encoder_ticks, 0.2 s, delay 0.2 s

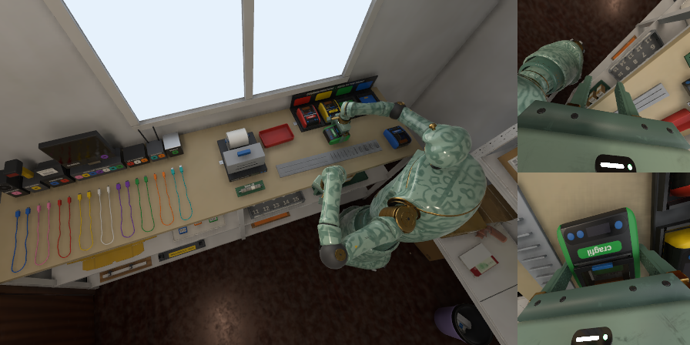R joints 77 33 -67 92 113 -123 37, 540 -178 853, -1 0 -100, 86 -51 -1, 110. L joints 121 72 -95 132 -116 118 -68, 375 295 998, -1 0 -100, 100 3 -1, 43. Torso joints 253. Base. Camera 339 816 2043, 28 -36 -89, -75 -66 3
2919,2426,1291,3096,3331,644,2464,110,3421,2866,968,3548,725,3395,1278,43,253,0,0,2048

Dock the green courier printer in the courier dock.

2931,2429,1286,3100,3345,638,2478,98,3421,2867,968,3549,725,3395,1278,43,253,0,0,2048
